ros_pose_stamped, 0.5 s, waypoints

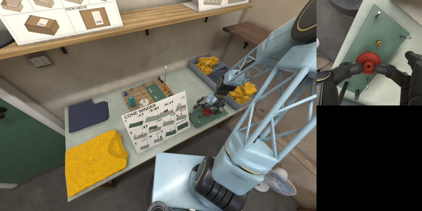R 539 -121 861, 1 3 -100, 50 86 4, 23, tips 0 -26 158, 30 95 176, 0 21 160, -30 96 176. Base. Camera 13 209 1596, 59 5 -81, 9 -100 0
pose: {position: {x: 0.5395, y: -0.1212, z: 0.8615}, orientation: {x: 0.261, y: 0.965, z: 0.018, w: 0.003}}
gripper: {position: 0.0234}
thumb: {thumb_x: 0.0000, thumb_y: -0.0258, thumb_z: 0.1580}
index: {index_x: 0.0303, index_y: 0.0950, index_z: 0.1758}
middle: {middle_x: 0.0000, middle_y: 0.0209, middle_z: 0.1603}
ring: {ring_x: -0.0303, ring_y: 0.0957, ring_z: 0.1755}
base: {forward: 0.0000, left: 0.0000, turn_left: 0.000}

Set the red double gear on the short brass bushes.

pose: {position: {x: 0.5399, y: -0.1186, z: 0.8547}, orientation: {x: 0.262, y: 0.965, z: 0.017, w: 0.002}}
gripper: {position: 0.0085}
thumb: {thumb_x: 0.0000, thumb_y: -0.0202, thumb_z: 0.1556}
index: {index_x: 0.0303, index_y: 0.0951, index_z: 0.1758}
middle: {middle_x: 0.0000, middle_y: 0.0118, middle_z: 0.1568}
ring: {ring_x: -0.0303, ring_y: 0.0954, ring_z: 0.1757}
